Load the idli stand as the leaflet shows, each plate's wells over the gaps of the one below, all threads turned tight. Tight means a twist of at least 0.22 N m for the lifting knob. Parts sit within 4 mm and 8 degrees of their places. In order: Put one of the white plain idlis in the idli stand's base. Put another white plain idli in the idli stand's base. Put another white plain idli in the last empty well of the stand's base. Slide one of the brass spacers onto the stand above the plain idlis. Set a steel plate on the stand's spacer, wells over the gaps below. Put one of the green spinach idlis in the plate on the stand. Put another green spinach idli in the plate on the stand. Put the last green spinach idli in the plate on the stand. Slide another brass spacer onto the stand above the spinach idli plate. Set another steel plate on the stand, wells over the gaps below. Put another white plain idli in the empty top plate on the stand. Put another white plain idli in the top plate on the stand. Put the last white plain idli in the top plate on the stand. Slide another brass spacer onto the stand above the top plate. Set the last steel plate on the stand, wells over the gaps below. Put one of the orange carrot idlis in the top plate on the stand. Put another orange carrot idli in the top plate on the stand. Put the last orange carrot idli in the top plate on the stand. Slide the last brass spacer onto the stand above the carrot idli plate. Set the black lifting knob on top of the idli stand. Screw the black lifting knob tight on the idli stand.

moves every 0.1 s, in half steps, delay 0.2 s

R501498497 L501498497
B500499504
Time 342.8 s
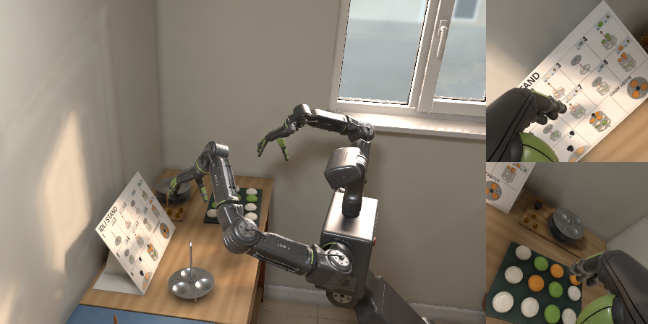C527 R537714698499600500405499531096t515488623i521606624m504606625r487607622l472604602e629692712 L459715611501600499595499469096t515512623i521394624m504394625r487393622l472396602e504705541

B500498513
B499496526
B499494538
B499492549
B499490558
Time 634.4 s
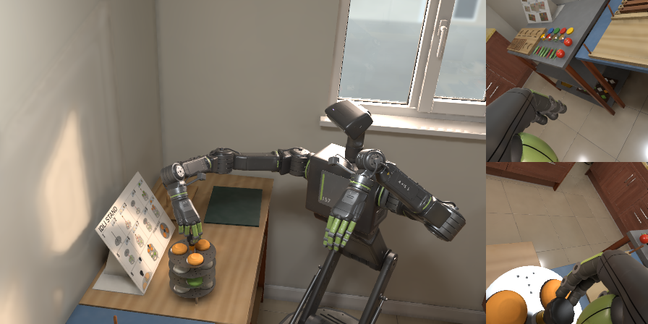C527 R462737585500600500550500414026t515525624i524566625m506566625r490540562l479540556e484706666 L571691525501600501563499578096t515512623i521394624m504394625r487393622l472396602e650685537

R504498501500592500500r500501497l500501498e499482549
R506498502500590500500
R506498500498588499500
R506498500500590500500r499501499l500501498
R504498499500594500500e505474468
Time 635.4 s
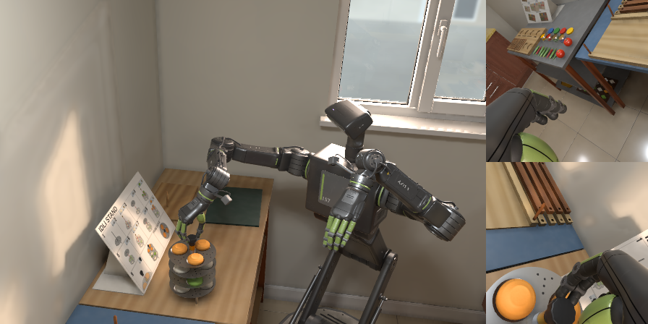C527 R462737584500600499408500460026t513526624i524566625m506567625r490542557l478542551e485697672 L571691525501600501563499578096t515512623i521394624m504394625r487393622l472396602e650685537

R504500499502602499500e537484400
R504500499502582499500e541470418
R504498499502560501500t503507499i499496499m500496499e538470438
R504498499500538500500t501502500i500499500m500499500
R504498499501520498500t500498500i500501500m500501500e515494475
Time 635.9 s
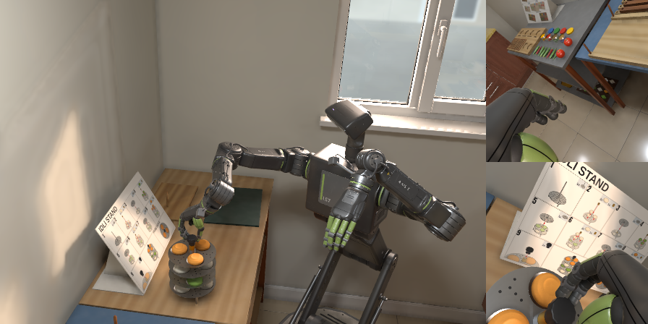C527 R462737584500600500416500554026t514526624i524566625m505567625r490542556l478542551e494690646 L571691525501600501563499578096t515512623i521394624m504394625r487393622l472396602e650685537

R504498501t500496500i500503500m500503500
Rt500495500i500505500m500504500
hold
Rt500498500i500502500
Ri500501500m500501500r500499502l500499502
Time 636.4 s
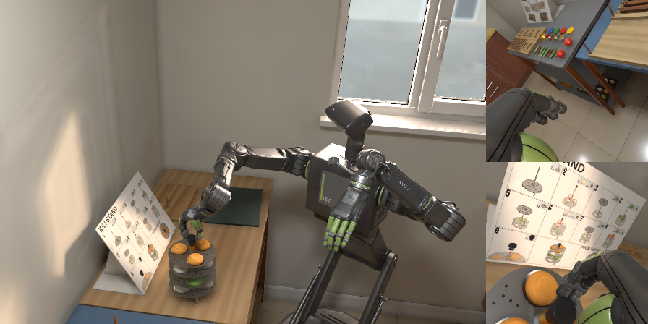C527 R462737584500600500423500564033t514522624i524570625m505571625r490542556l478542551e496689643 L571691525501600501563499578096t515512623i521394624m504394625r487393622l472396602e650685537

Rt501500500i500501500r500499504l500499503
Rm501501500l501497504
R501498504t501499500i499501500r500499506l501499505
hold
Rr500499505l500500503
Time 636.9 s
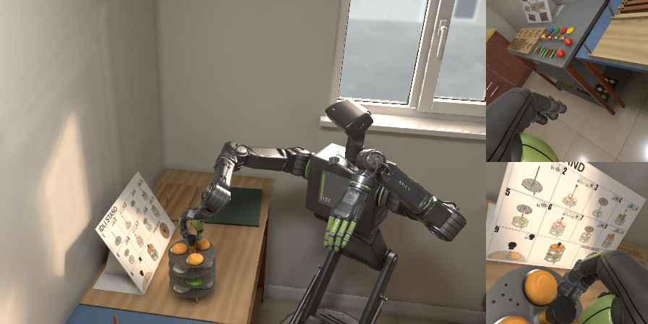C527 R463737584500600500423500564038t515520624i524573625m506573625r490541561l479539555e496689643 L572691525501600501563499578096t515512623i521394624m504394625r487393622l472396602e650685537

Rr500500502
Rr500500502l500500502
R501498502500478500500
R501498502500448500500
R501498502500422500500e474490565
R503498503500404500500
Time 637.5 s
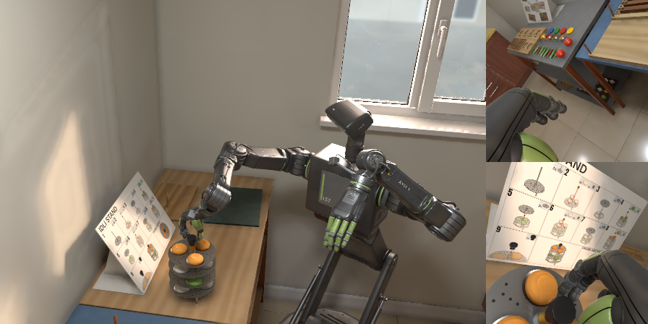C527 R463737584500600500419500559039t515520624i523573625m506574625r490540566l478539559e495689645 L572691525501600501563499578096t515512623i521394624m504394625r487393622l472396602e650685537

R503498503498396499500e471502594
R501498502498394499500
R501498502500396500500
R501500502501396498500
R501498502499400498500e490528559
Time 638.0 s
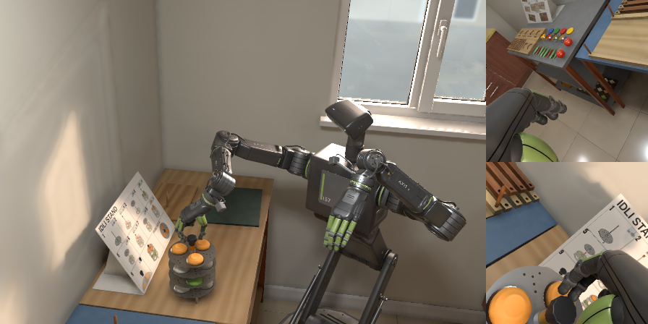C527 R463737584500600500403500475039t515520624i523573625m506574625r490540566l478539559e487688668 L572690525501600501563499578096t515512623i521394624m504394625r487393622l472396602e650685537

R499496502498408499500
R499498502498412499500
R500498500498414499500
R500498500500416500500
R500498500500412500500e495542457
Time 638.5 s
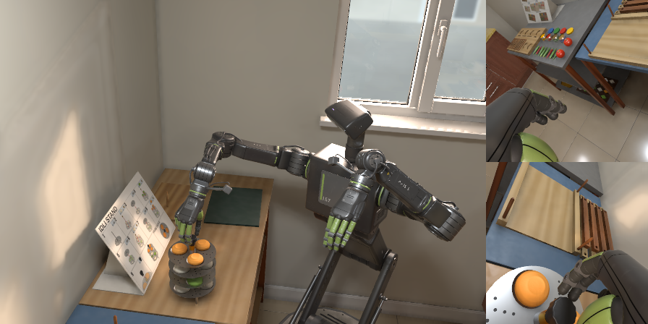C527 R463737585500600500469500405039t515520624i523573625m506574625r490540566l478539559e484698681 L571691525501600501563499578096t515512623i521394624m504394625r487393622l472396602e650685537

R500498500500408500500t500501500i500499500m500498500
R501500502500416500500t500503500
R504498501499432502500t500507499i500497500m500496499r500500498l501500499
R503498503499456502500t500504500i500496500m500495500r500500499l501500500
R503496503500482500500t500503500i500496500m500495500r500500501
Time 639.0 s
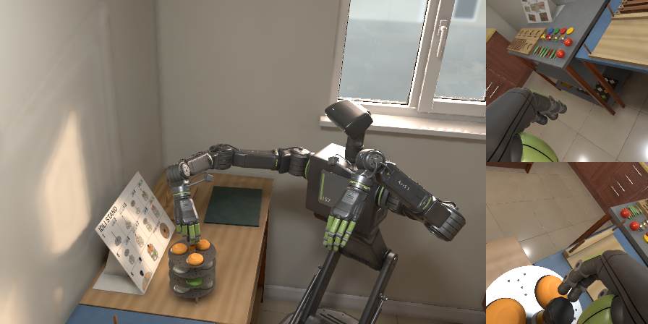C527 R462737584500600500546500411036t515521624i523572625m506572625r490540566l478540559e484705666 L571691525501600501563499578096t515512623i521394624m504394625r487393622l472396602e650685537

Rt500498500i500496500m500496500r500500501
Ri500496500m500499500
Rt500502500i500499500m500498499
Rt500507499i500498499m500497498r500500498l500500499
Rt501511498i500497499m500495498r500500497l500500497
Ri500496499r500500497
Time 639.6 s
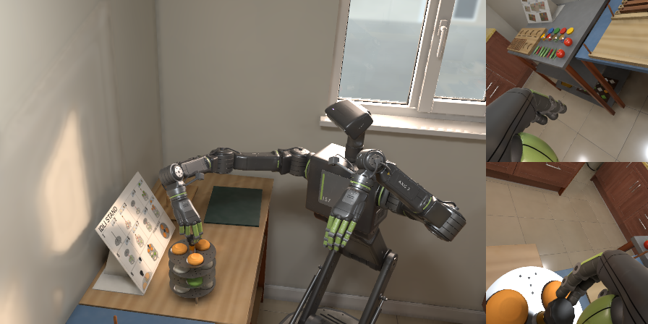C527 R463737585500600500558500418028t515524624i523567625m506567625r490540566l479539559e485705663 L571691525501600501563499578096t515512623i521394624m504394625r487393622l472396602e650685537

R502498501500514500500m500494499r500500497l501500497
R502498501500536500500i499495499r500500497
R502498501499560502500t501510498r500500497l500500498
R503498503499580502500r500500497l500500498
R503498503500588500500t501511498m499494498l500500498
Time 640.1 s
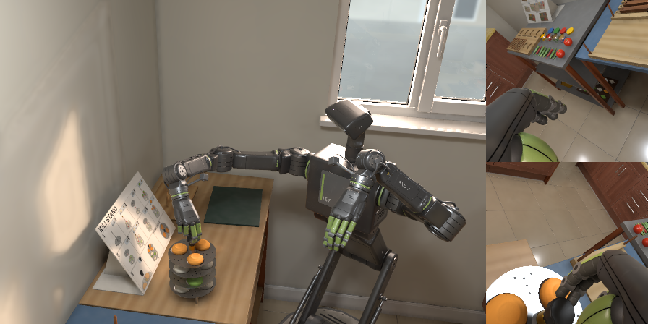C527 R462737584500600500535500406027t515525624i524566625m507566625r490540561l479540555e483705671 L571691525501600501563499578096t515512623i521394624m504394625r487393622l472396602e650685537

R504498501500590500500r500501497l500501498e502476540
R504498501500590500500t502511498l500501498
R506498502498590499500
R504498499500590500500i499495499r499501499l500501499
R504500499502596501500
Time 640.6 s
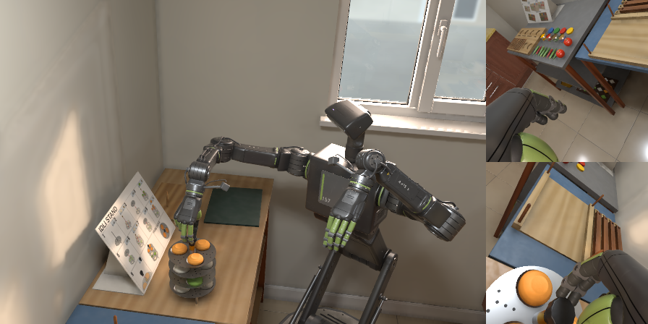C527 R462737585500600500461500408026t514526624i523567625m506567625r490541557l479541552e483701681 L571691525501600501563499578096t515512623i521394624m504394625r487393622l472396602e650685537

R504500499502602501500e508470438
R504498499500606500500m500492497r500502499
R504498499500608500500
R504500499502608501500e527482400
R502498499502606501500
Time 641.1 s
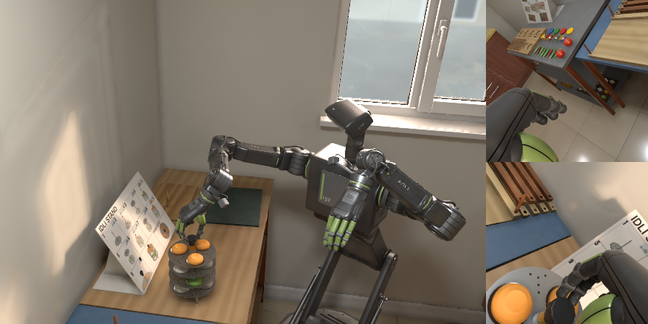C527 R462737584500600499402500478026t514526624i523567625m506567625r490542556l478541551e485694670 L571691525501600501563499578096t515512623i521394624m504394625r487393622l472396602e650684537

R504498499502594499500e536492406
R504500499502576499500m500493498e539482424
R504498499502552501500t502505499i500498499m500497499e534480445
R504498501502528501500t500499500i500501500m500501500
R504498501501512498500t500497500i500502500m500502500e512494480
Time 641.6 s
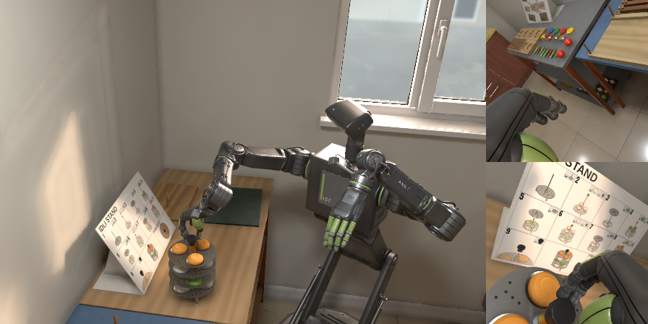C527 R462738584500600500419500558026t514525624i523567625m506567625r490543556l478541551e494690647 L571691525501600501563499578096t515512623i521394624m504394625r487393622l472396602e650685537

Rt500495500i500504500m500503500
Rt501495500i500506500m500505500r500499502l500499502
Rt501497500m500505499r500497504l501497503
Ri500502500r500498506l501498505
Rm500501500r500499504
